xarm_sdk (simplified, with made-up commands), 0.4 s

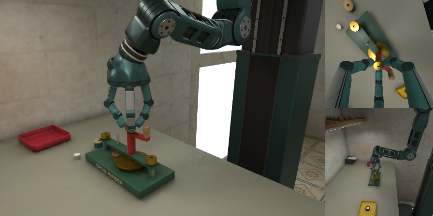R 408 3 134, 0 0 -100, -59 81 0, 25, tips 0 -22 151, 18 10 152, -18 10 151. Base. Camera 628 484 340, -51 -80 -31, -84 54 0
arm.set_servo_cartesian([408.2, 2.8, 133.5, 179.7, 0.0, -143.8])
arm.set_gripper_position(146)
arm.move_thumb(0.0, -22.1, 150.7)
arm.move_index(17.5, 10.1, 151.7)
arm.move_middle(-17.8, 10.2, 151.3)
base.move(0.0, 0.0, 0.0)

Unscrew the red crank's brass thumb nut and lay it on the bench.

arm.set_servo_cartesian([408.6, 2.7, 133.0, 180.1, 0.0, -192.1])
arm.set_gripper_position(113)
arm.move_thumb(0.0, -17.2, 152.4)
arm.move_index(12.7, 7.2, 151.9)
arm.move_middle(-19.8, 11.3, 152.3)
